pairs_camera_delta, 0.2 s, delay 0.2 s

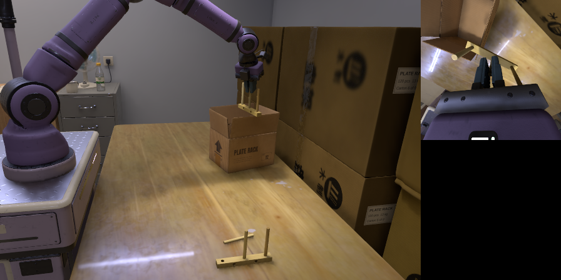R 158 -203 1212, 16 79 60, 85 20 -49, 8. Camera 605, 2 -94 -34

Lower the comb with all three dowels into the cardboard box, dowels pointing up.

position x=-9 y=-46 z=+87 rotation rx=+0.2 ry=-2.9 rz=-1.1 grip=-8
